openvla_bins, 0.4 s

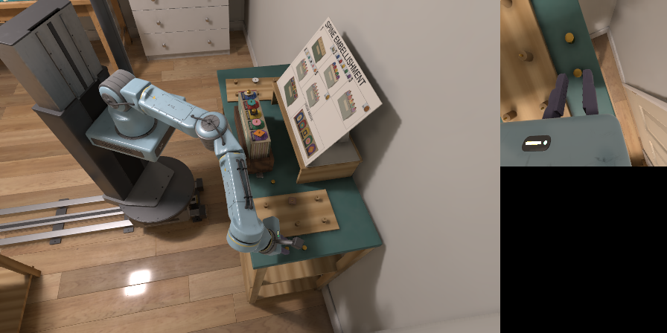R 105 251 841, 61 43 67, 1 83 -55, 24. Base. Camera 1670, 4 -55 -83

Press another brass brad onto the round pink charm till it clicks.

133 132 139 128 128 128 85 128 128 128
